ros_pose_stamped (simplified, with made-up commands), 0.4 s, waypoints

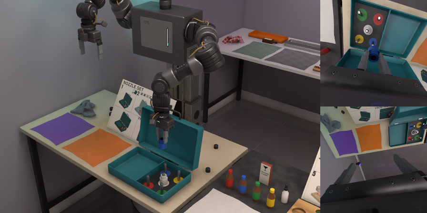R 520 -85 552, 0 0 -100, 0 100 0, 110. L 500 322 219, 0 0 -100, -5 -100 0, 27. Base. Camera 1728 1304 1230, -69 -55 -47, -62 78 -2
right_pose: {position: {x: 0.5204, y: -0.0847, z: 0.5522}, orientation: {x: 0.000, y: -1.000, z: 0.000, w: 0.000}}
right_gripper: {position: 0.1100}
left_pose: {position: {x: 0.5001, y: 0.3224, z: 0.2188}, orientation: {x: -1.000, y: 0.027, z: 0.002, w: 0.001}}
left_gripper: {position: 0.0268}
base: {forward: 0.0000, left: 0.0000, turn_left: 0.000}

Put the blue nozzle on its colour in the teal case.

right_pose: {position: {x: 0.5204, y: -0.0847, z: 0.5520}, orientation: {x: 0.000, y: -1.000, z: 0.000, w: 0.000}}
left_pose: {position: {x: 0.4822, y: 0.3232, z: 0.1235}, orientation: {x: -1.000, y: 0.026, z: 0.001, w: 0.000}}
left_gripper: {position: 0.0209}
